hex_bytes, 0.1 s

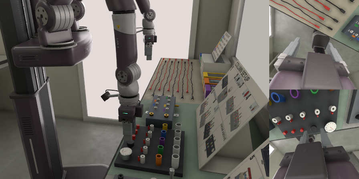R -20 446 668, 1 100 -1, -22 -1 -98, 42. L 75 313 1265, 0 100 0, 6 0 -100, 94. Base. Camera 1297, 0 38 92, 100 1 0

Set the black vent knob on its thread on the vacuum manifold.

8068028728008008008DF800800800800800800000800800800
